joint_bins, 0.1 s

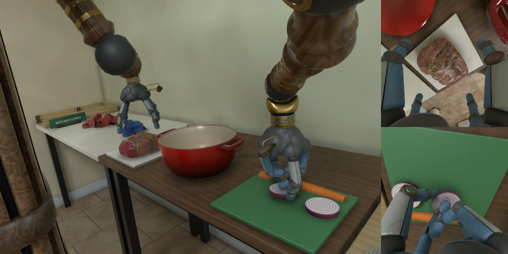R joints 67 45 -120 91 40 -70 -10, 515 -255 39, 1 0 -100, 56 83 0, 69, tips 0 -36 176, -25 0 114, -1 52 179, 6 0 165. L joints -57 32 114 109 -29 -93 39, 441 436 145, 0 0 -100, 23 -97 0, 195, tips 0 110 179, 110 0 179, 0 -110 179, -110 0 179. Torso joints 648. Base. Camera -51 -647 416, 56 79 -26, 79 -60 -11

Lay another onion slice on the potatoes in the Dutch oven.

129 129 129 136 128 122 133 71 128 128 128 128 128 128 128 128 128 128 128 128 128 128 128 128 128 128 128 255 128 128 128 128 128 128 128 128 128 128 128 128 128 128 128 128
